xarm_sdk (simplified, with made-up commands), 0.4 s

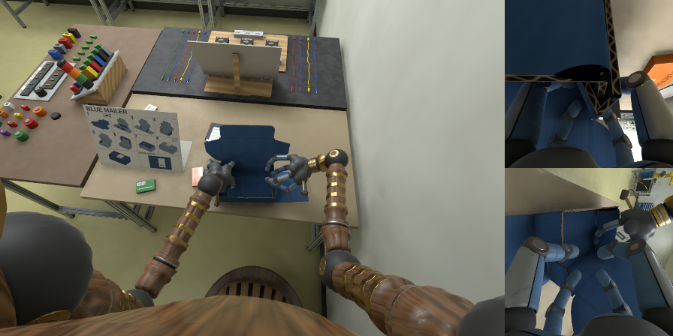R 588 8 110, -11 84 -53, 63 47 62, 50, tips 0 -37 175, 34 0 174, 0 33 174, -34 0 175. L 608 231 49, 62 5 -78, -62 64 -46, 49, tips 0 36 178, 40 -2 178, 0 -33 178, -36 1 178. Base. Camera 101 11 1019, 49 8 -87, 16 -99 0
right.set_servo_cartesian([588.0, 8.1, 109.5, 130.6, -35.4, 160.9])
right.set_gripper_position(218)
right.move_thumb(0.0, -36.7, 175.2)
right.move_index(33.6, 0.2, 174.3)
right.move_middle(0.1, 33.1, 174.4)
right.move_ring(-34.2, 0.2, 174.6)
left.set_servo_cartesian([607.7, 230.9, 49.1, -149.7, 25.4, -121.6])
left.set_gripper_position(212)
left.move_thumb(0.0, 35.5, 178.1)
left.move_index(40.4, -1.8, 178.5)
left.move_middle(-0.1, -32.7, 177.9)
left.move_ring(-36.4, 0.8, 178.3)
base.move(0.0, 0.0, 0.0)

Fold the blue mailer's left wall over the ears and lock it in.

right.set_servo_cartesian([588.4, 7.4, 109.0, 130.5, -35.4, 160.9])
right.set_gripper_position(318)
right.move_thumb(0.0, -48.1, 179.7)
right.move_index(46.1, 0.2, 178.7)
right.move_middle(0.1, 45.6, 178.4)
right.move_ring(-47.4, 0.0, 179.0)
left.set_servo_cartesian([607.6, 230.9, 49.2, -149.7, 25.4, -121.7])
left.set_gripper_position(187)
left.move_thumb(0.0, 33.0, 178.1)
left.move_index(35.4, 0.3, 176.5)
left.move_middle(-0.1, -30.2, 177.4)
left.move_ring(-32.5, -0.3, 177.4)
base.move(0.0, 0.2, 0.0)
